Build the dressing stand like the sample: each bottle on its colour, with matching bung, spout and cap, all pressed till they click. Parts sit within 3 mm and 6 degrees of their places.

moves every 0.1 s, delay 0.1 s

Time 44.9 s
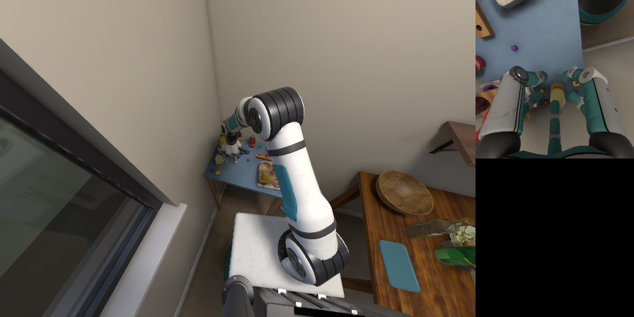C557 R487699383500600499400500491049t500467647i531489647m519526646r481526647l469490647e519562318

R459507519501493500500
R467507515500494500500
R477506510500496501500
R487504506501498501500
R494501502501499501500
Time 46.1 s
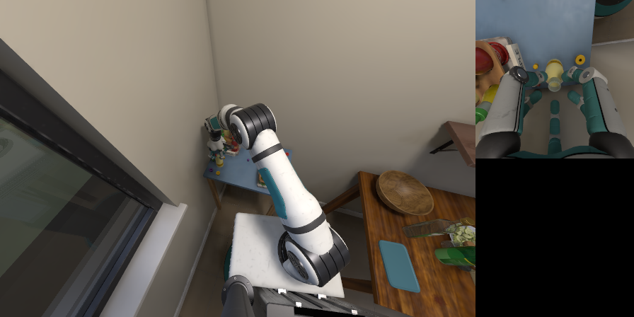C557 R467704392500600500402500479049t500467647i531489647m519526646r481526647l469490647e508577323

R501513499t500510500i490504500m495493500r506492500l509503500
R501509499t500511500i489504500m494491500r507491500l511503500
Rt500506500i494502500m496495500r503495500l505502500
Rt500504500i495501500m496495500r503495500l505502500
Rt500503499i495501498m497496498r503496498l504501498
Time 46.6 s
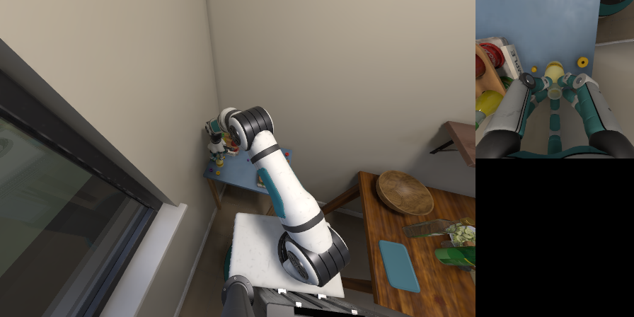C557 R467709392500600499402500479026t500480647i519494647m513518647r488517647l480493647e507580325

R501499499t500507497i490503495m494492495r506491495l510503495
Rt500501499i499501499m499498499r501498499l502501499
R502498499m499499500l502501500
R506493498500499500500r501498500
R512488497500497500500i498501499r502498499l502501499
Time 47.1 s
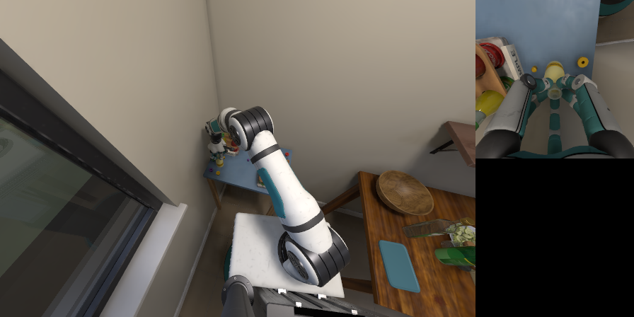C557 R467709392500600500402500479022t500481646i518494647m511516647r489516647l482494647e507580325

R521483495501496500500t500504498i493502496m496494496r505494496l506502496
R531479493501494500500t500507496i489503494m493490494r507490493l510504494
R542477491500492500500t500507497l510504495
R550476490499490500500t500509496i487505493m492489493r508488493l512504493
R553477490499490499500t500510495i485506492m491487492r509487492l515505492
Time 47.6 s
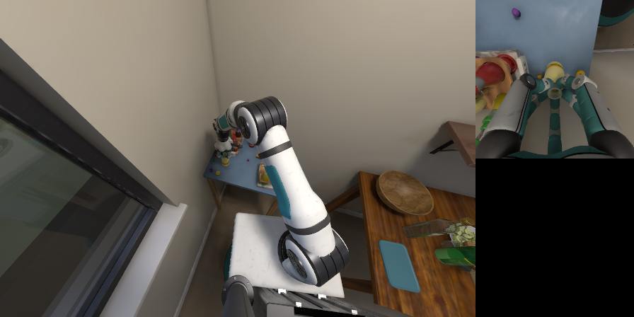C557 R480701390500600500405500470020t500482646i517494646m511515646r490515646l483494646e515569322

R553477490500490499500i486506492m491488492l514505492
R553478489500489500500t500509495i487505493m492488492r508488492l513505493
R554479489500489500500t500508496i488505494m493489493r507488493l512505494
R554481489500490499500i489505494m493490493r507489493l511505494
R553483490500490499500m493490494
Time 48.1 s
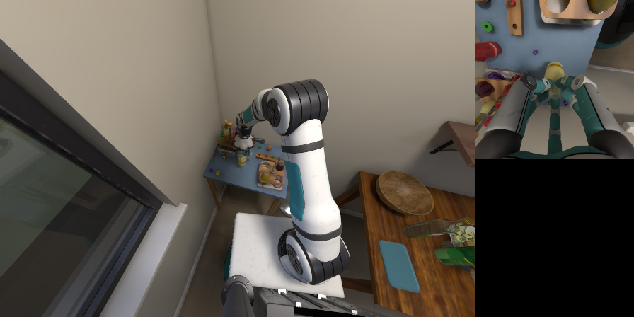C557 R508690385499600500412499452020t500483646i516494646m510514646r490515646l483494646e530555316

R552487490500489499500t500507496r506490494l510504494
R551492490500490500500i490505494m494491494
R545497491499491500500t500506497i490504495l509504495
R538502492499493499500
R526505494500495499500t500507497i489505494m493490494r507489494l511505494
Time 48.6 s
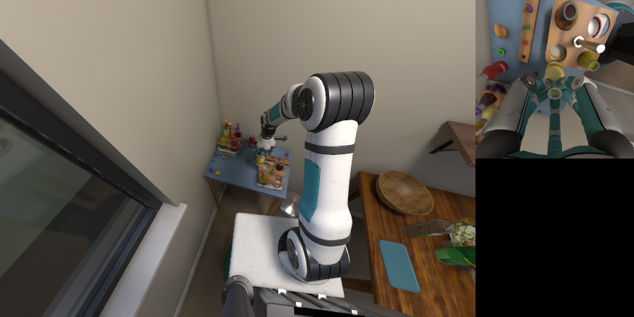C557 R534685380499600500422499437020t500483646i517494646m510515646r489515646l483494646e542548310

R516505496500497500500
R507503497m494490494
R503500498i490505494r506490494l510505495
Rt500506497i491504495m495491495r505491494l509504495
Rt500505497m495492495l508504495
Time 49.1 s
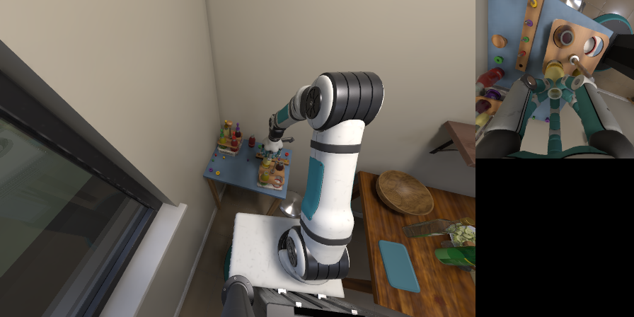C557 R542688378500600499426499433020t500483646i517494646m511515646r489515647l483494646e545548311

R501499499501500499500i493504496m496493496r504492496l507504496
hold
R500499500501500498500t500507497i490505495m494491495r506490495l510504495
R501502500i489505494m493489494r507489493l511505494
R501506499
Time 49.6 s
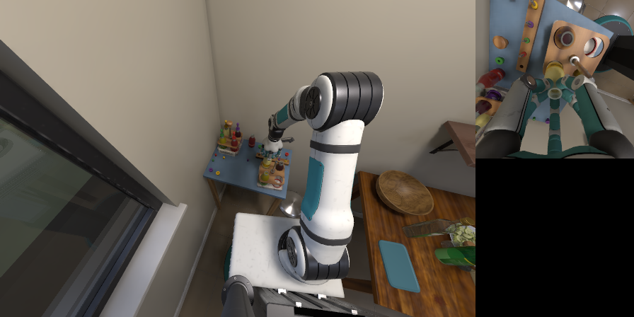C557 R542688379502600500426501433020t500483646i517495646m511515646r489515647l483494646e545548311

R501512498
R501517499t500506497i491504495m495491495r506491495l509504495
R501521499t500505497i492504495m496492495r505491495l508504495
R502522500i493504496r505492496l507504496
R502518499t500504498m496493496r504492496
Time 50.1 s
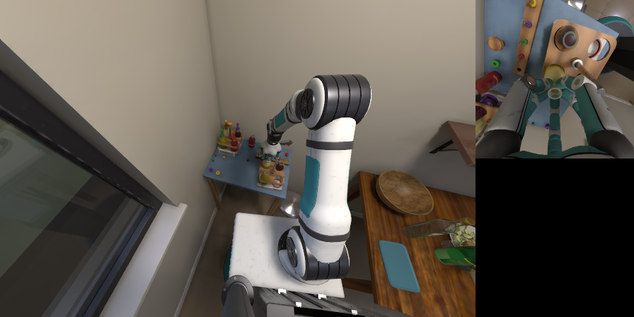C557 R542696379502600501426502433020t500483646i517494646m511515647r489515647l483494646e544553316

R501512499501500500500t500506497i491504495m495491495r505491494l509504495
R501507498t500507497i490505495m494490494r506489494l510504495
R501503499
R501500499i489505494
Ri490505494r506490494
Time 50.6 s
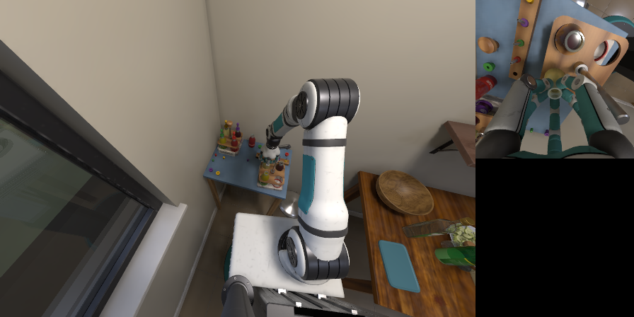C557 R543703379502600501426502433020t500483646i517494646m511515646r489515647l483494646e544556320

Rt500506497i491504495m495491495r506491494l509505495
Rt500505498i492504496r505492495l508504496
R501499499t500504498i494503497m497494497r504494497l506503497
Rt500501499i498501499m499498499r501498499l502501499
R501498499t500500499i500500499m500501500r499500500l500499500
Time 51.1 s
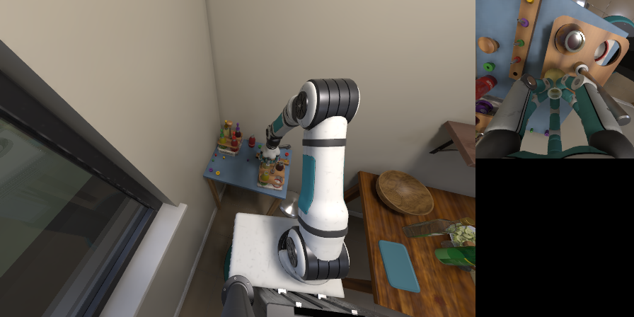C557 R543703379502600501426502433021t500482646i517494647m511515646r489515647l483494646e544556320

Rt500499500i501500500
Rm500500499r500500499l499500500
Rt500499500i501500500m501500500r500501500
R501497499t500497500i503499500m502502500r498502500l497500500
R501492499t500493500i506498500m504505500r496505500l494498500
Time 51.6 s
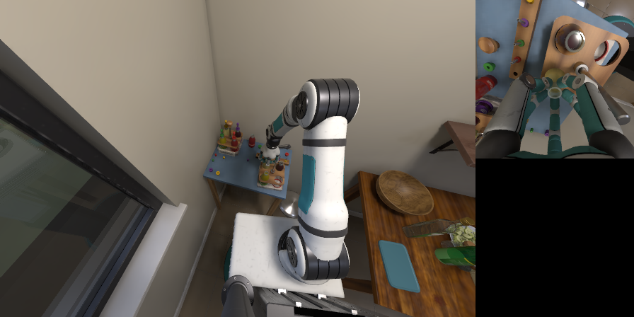C557 R543703379502600501426502433025t500480646i519494647m512517647r488517647l481493647e544556320

R500488499t500491500i509497500m506508500r495507500l491497500
R499486503501500500500t500490500i510497500m506509500r494509500l490497500
R497486508t500493500r496506500
R495487517503501500500
R492489525505502499500i502499500m501501500
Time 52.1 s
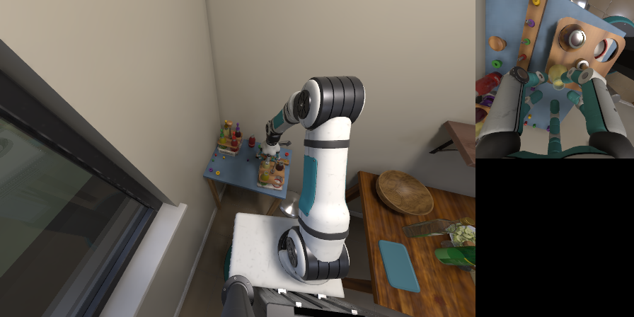C557 R541697382502600502426503433048t500468646i530490647m519526646r481526647l470490647e544554317

R488493534506502498500
R486497540507502498500i501500500
R485502542508502499500
R485505543509502499500
R485507544509502499500
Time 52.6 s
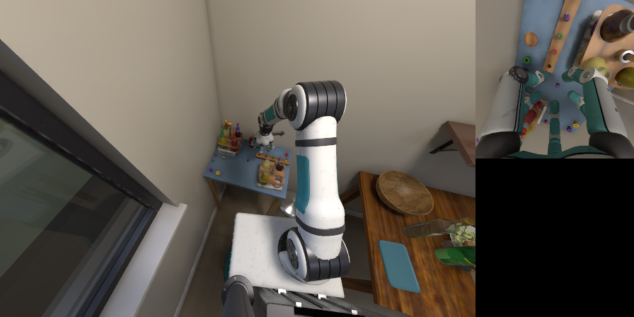C557 R535695402505599514423513437050t500467646i531490647m519527647r481526647l469490647e540559322

R485508544509503498500
R486509543508503498500
R485509541508502499500
R487509536508502499500
R490509530507502499500
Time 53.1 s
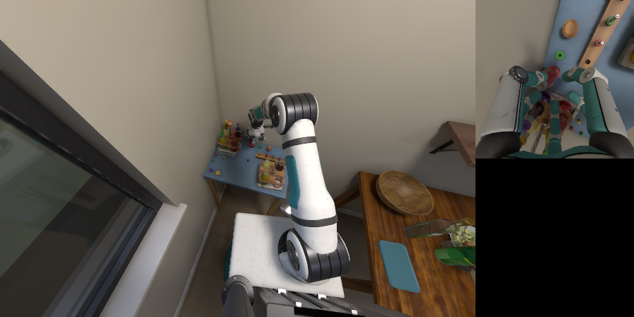C557 R526700426509596527421524443050t500467646i531490647m519527647r481526647l469490647e535573331

R494507520505501499500
R497505511
R499502504
hold
hold
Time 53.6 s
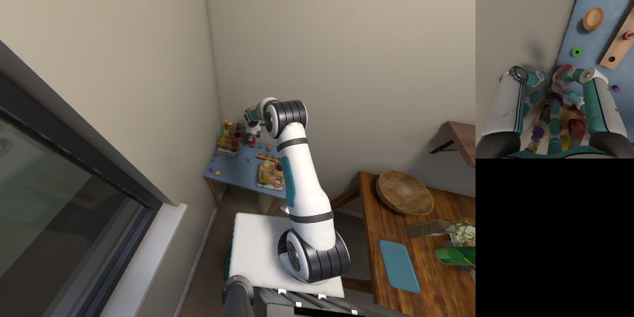C557 R523704434511594532421528446050t500467646i531490647m519527647r481526647l469490647e532581335

R501499499
R501500499t500501500i498500500m499499500r501498500l502501500
R501506499t500505500i495502500m497496500r503495500l505502500
R502512499501500501500t500508500i492503500m495493500r505493500l508503500
R502513499t500510500i490503500m494491500r506491500l510503500
R501509498t500510500i490503500m494491500r504495500
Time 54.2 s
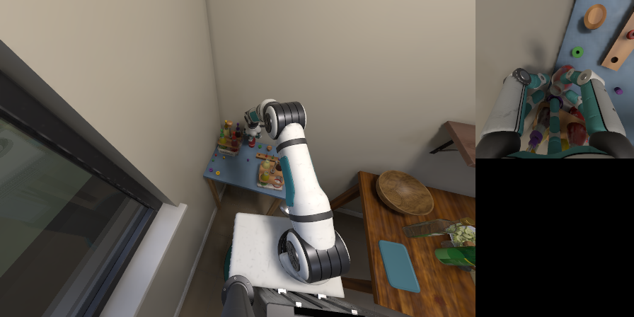C557 R524707434510594533421528446038t500474646i526492647m516522647r484521647l474492647e532583336

R500504498t500505500i494502500m497495500r504495500l506502500
Rt500500499i498500499m499499499r502498499l502501499
Rt500503497i494502496m496495496r505494496l507502496
Rt500505497i493502495m495493495r505493495l509503495
Ri493503496m494492495r505493495l509503495
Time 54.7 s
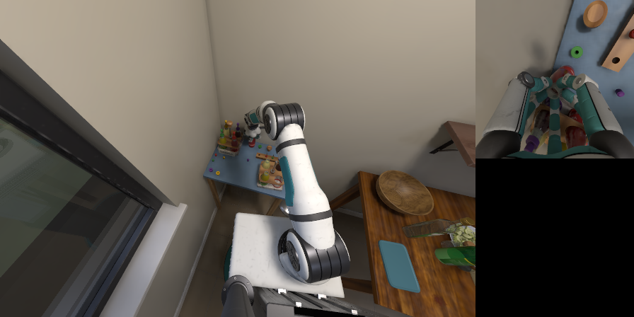C557 R523709434510594533421528446024t500480645i517494645m512516646r489515646l481494646e532585336

R501497499t500506498i493503497r505493496l510504495
R502491498t500507497i492503496m493491494r506493495l511504494
R503484496500501500500i491503495m493490495r507491495l512504494
R505473490500502500500t500507496i489503493m493490494r507490493l512503493
R508464483500504500500t500508496i488504493m492490493r507489493l513503493
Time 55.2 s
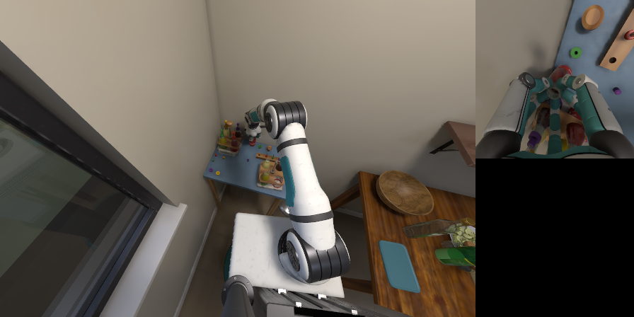C557 R524706433510594533420527446021t500481645i517494645m511515645r490515645l482495645e532582335

R512458473500506500500t500509495i487504492m491489492r508488492l514504492
R516458464499508501500i486505492m490488492r509487492l515504492
R518461459498509501500t500510494i485505491m490487491r509486490l516504490
R519464457498509501500t500511494i484505490m489486490r510485489l517504490
R519466456498510501500l518505490
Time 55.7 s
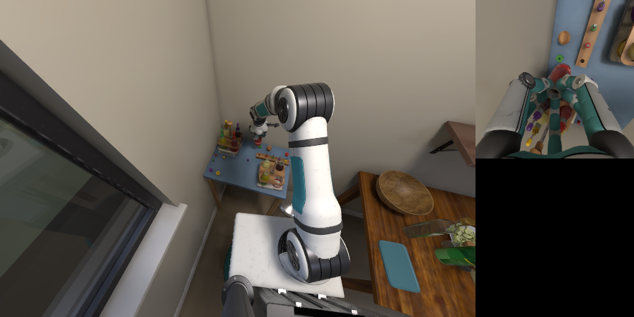C557 R531685417513594530414526457020t500482645i516495645m511514645r490514645l482495645e536561323

R520466456498510501500
R521466456498510500500
R520466456498510500500
R520466455498510501500
R520466455499510501500
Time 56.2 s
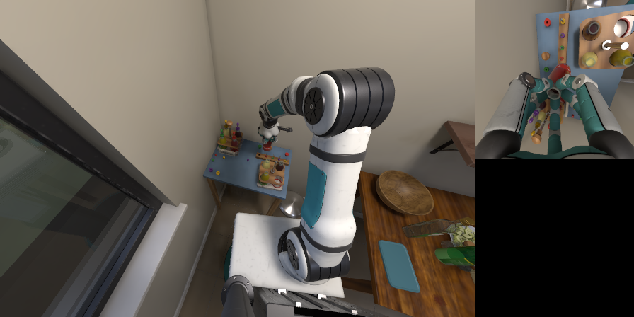C557 R541668394517595526407524472020t500482645i516494645m511514645r490514645l483495645e541543303

R521466456498510501500
R520467456498510501500
R520474456498510500500
R520482456498510500500
R519494459498509501500i484506490l518504490
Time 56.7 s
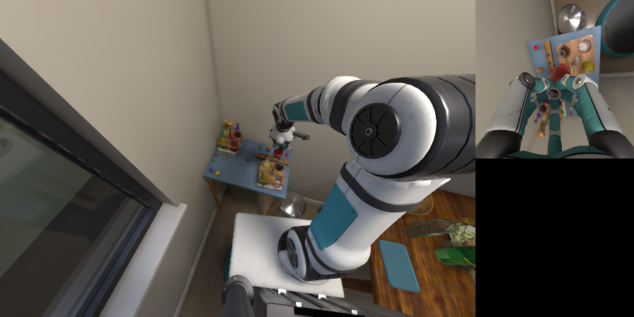C557 R552653371520596521403522489020t500482645i516494645m511514645r490514645l483495645e545532279

R517506462498509501500
R514523470499507500500
R510536479499505500500
R506547488499503500500
R503552494
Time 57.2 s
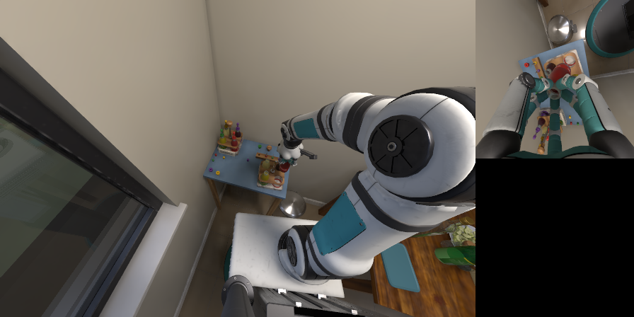C557 R559663355521596516402521501020t500482645i516495645m511514645r490514645l483495645e547530272

R501550498
R501543499
R500531499
R500519498
R500508498
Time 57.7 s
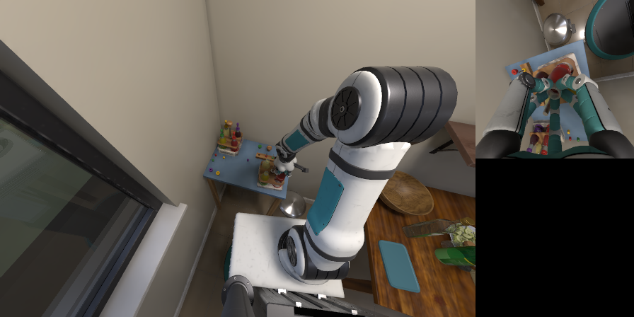C557 R559686354521597515402521502020t500482645i516495645m511514645r490514645l483495645e547537293

hold
hold
hold
R502500500499500502500
R502502500498500503500
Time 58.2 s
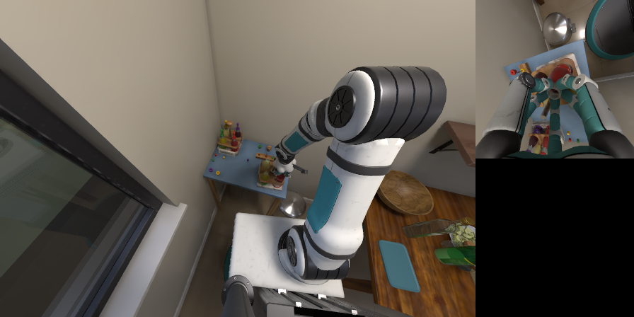C557 R559688354521597516402521501020t500482645i516495645m511514645r490514645l483495645e547538295

R502504500498500502500
R501506499499500501500
R500512499
R500517499
R500521498
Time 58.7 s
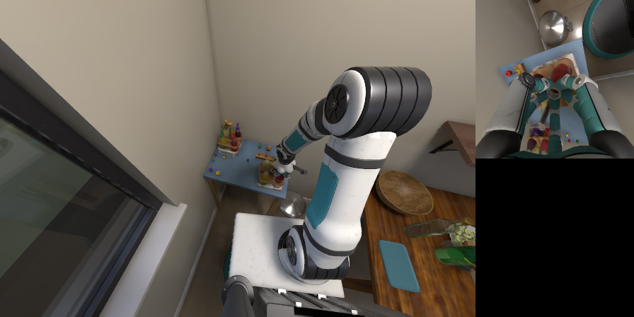C557 R559693355518597513402518501020t500482645i516495645m511514645r490514645l483495645e547540299

R500521498t500511494i484505490m489487490l518503490
R501518498
R501513499
R501507499
R501504499
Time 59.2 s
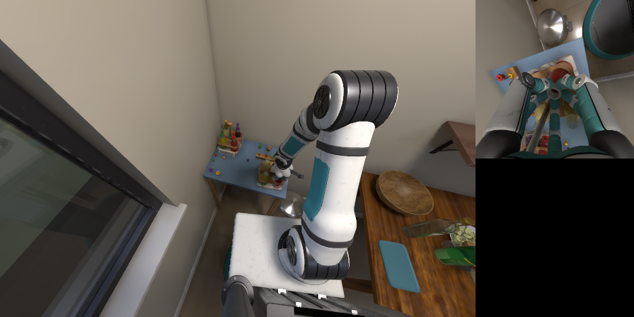C557 R559703354518597513402518501020t500482645i516495645m511514645r490514645l483494645e547546308

hold
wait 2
Rt500509496i488504493m492490494r507488493l513503493
R501498499t500503499i496501498m497496498r503496498l505501498
Rt500499500i501500500m500501500r500501500l499500500
hold
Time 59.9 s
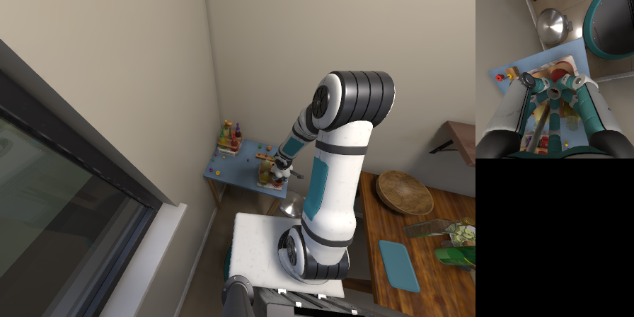C557 R559703355518597513402518501021t500481645i517494645m511515645r489515646l482494646e547547310

Rt500499499m500500499r500500499
R500497498i500500499m500500499r500500499l500499499
R501490498t500497500i502499500m502502500r498502500l498499500
R501482499t500492500i508497500m505506500r494507500l492497500
R500474499t500488501i512496501m507509501r493510501l488496501
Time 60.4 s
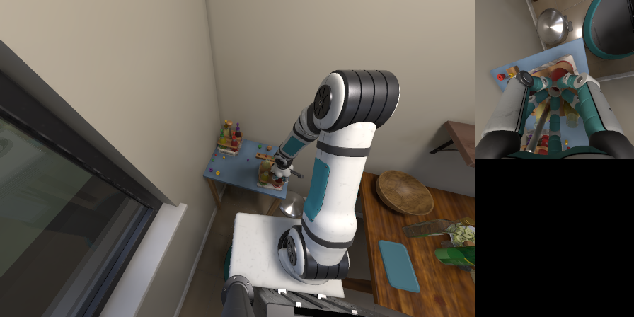C557 R559701354518597513402518501027t500478645i519494645m513517645r488517645l480493645e547546308

R497469498t500490501i511496501m506509501r494509501
R490467495500502501500i507498501r496506501
R483470492499503502500t500498501
R472478490499505502500
R462489489499506502500l499500500
